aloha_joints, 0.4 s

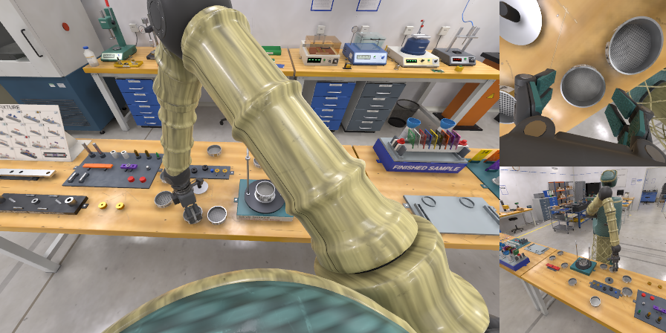R joints 124 -20 21 105 -21 -19 122, 623 100 51, -1 0 -100, -96 -27 1, 94. Torso joints 712. Base. Head -15 46. Camera 128 -21 781, 67 -18 -72, -26 -97 0
[2.170, -0.343, 0.372, 1.826, -0.368, -0.336, 2.129, 0.84, 0.712, 0.000, 0.000, 0.000, -0.264, 0.806]

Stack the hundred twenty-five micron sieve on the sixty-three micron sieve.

[2.118, -0.344, 0.363, 1.806, -0.449, -0.317, 2.199, 0.84, 0.713, 0.000, 0.000, 0.000, -0.264, 0.805]
